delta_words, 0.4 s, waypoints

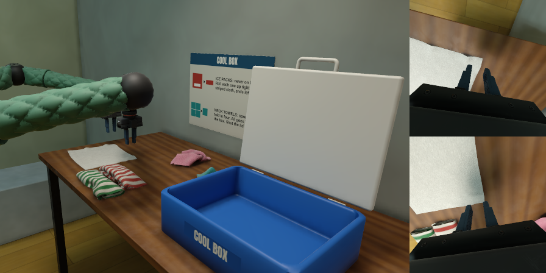R -347 437 1428, 0 100 0, 74 0 67, 26. L -501 436 1630, 0 100 0, 74 0 67, 27. Camera 525, 1 27 96, 100 -3 0

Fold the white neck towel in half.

R right 8 down 69 near 7 cw 3 L right 4 down 70 near 9 cw 3
